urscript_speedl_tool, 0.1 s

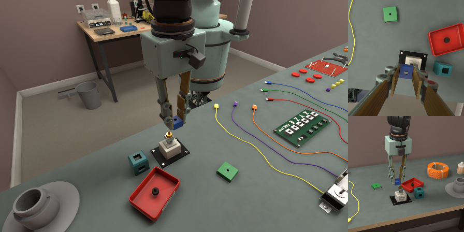R -1 341 397, 1 100 1, -84 2 -55, 32. Camera 487, -1 64 77, 100 1 0

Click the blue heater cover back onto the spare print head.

speedl(in_tool([0.000, 0.055, 0.028, 0.00, 0.00, 0.00]), a=5)
rq_move(224)
